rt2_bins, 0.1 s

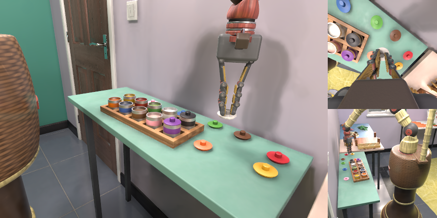R 606 -368 110, 0 -1 -100, 66 -75 1, 14. Camera 184 -646 275, 56 75 -35, 81 -59 4

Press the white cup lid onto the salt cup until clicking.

0 123 146 131 128 128 128 237
